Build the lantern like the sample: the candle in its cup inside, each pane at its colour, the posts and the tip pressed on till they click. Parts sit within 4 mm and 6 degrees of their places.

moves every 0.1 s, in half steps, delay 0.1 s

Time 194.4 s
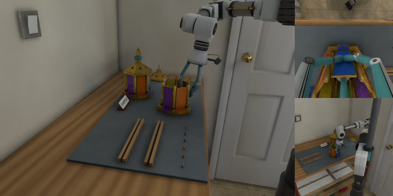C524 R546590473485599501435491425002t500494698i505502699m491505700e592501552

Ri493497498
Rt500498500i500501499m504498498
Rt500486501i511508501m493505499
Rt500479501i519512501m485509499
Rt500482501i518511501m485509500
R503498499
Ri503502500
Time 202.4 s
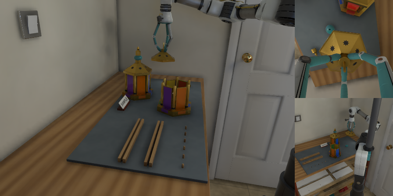C524 R522556557499600502444498583022t500485699i514509699m483511699e611504559

R521496356498508499500e481500494
R521496356498508499500e477500492
R521496356498508499500
R521496356497508501500
R521496356498508499500
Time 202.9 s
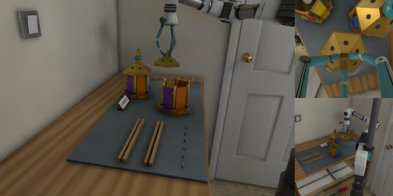C524 R526556528500600501449499586022t500485699i514509699m483511699e607504559

R521496356498506499500
R521496356498506499500
R521496356498508499500
R522496359498508499500
R522496359498508499500
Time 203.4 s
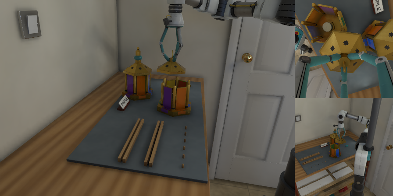C524 R529556500500600501453499588022t500485699i514509699m483511699e597500554

R519504379499506502500i479489492
R517516409
R511522446
R507516475498502499500
hold
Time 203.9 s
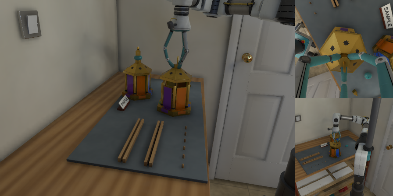C524 R532559477499600501457499590022t500485699i514509699m482511699e584497547

R503498497
hold
hold
R502496496504496500500
R499498493510494498500
R500500491
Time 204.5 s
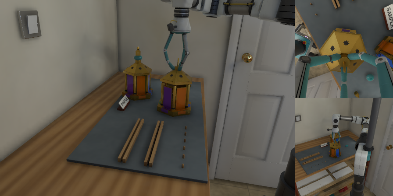C524 R532560476500600501457499590022t500485699i514509699m482511699e584497547

R499504493
R502512496503498499500
R504518500
R504516500
hold
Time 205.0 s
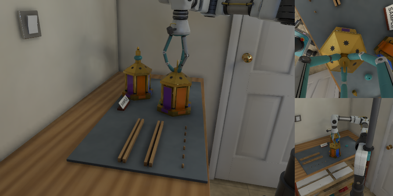C524 R532562476502600505455496589022t500485699i514509699m482511699e581497545

Rt499515495m523487491
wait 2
R503502499t500508498i490494496m512493496
Rt500501500i500500501m500500501
Rt500499500i501500500m499500500
Rt500498500i501501500m499500500
Rt500498500i502501500m499501500
